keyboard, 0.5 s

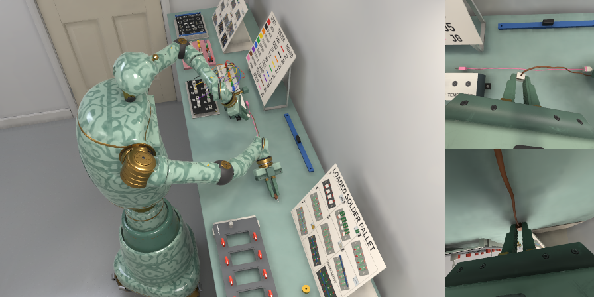R 149 1431 1075, 27 69 -67, 93 -1 36, 11. L 44 1320 1440, 54 83 14, 0 17 -99, 15. Base. Camera 1448, -4 73 68, 100 5 0

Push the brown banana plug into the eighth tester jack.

R> a17 r40 w4 i15 e14 l8 x11 L> a3 r12 s30 k2 q3 l4 x15
